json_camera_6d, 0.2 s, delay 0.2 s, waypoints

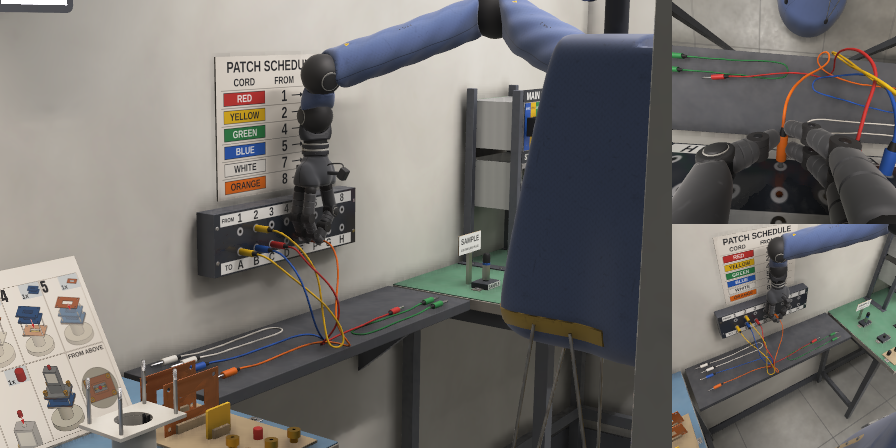R -45 23 2349, 0 98 18, -60 14 -78, 5, tips 0 -16 176, 15 9 177, -15 12 177. Base. Camera 1481, 0 -98 -18
{"arm": {"position": [-0.045, 0.023, 2.349], "rotation": [0.797, 0.106, -0.594, -0.604, 0.144, -0.784], "gripper": 0.005, "thumb": [0.000, -0.016, 0.176], "index": [0.015, 0.009, 0.177], "middle": [-0.015, 0.012, 0.177]}, "base": [0.000, 0.000, 0.000]}

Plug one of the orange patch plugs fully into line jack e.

{"arm": {"position": [-0.053, 0.022, 2.355], "rotation": [0.798, 0.116, -0.591, -0.603, 0.148, -0.784], "gripper": 0.000, "thumb": [0.000, 0.011, 0.161], "index": [0.015, -0.013, 0.166], "middle": [-0.015, -0.009, 0.167]}, "base": [0.000, 0.000, 0.000]}
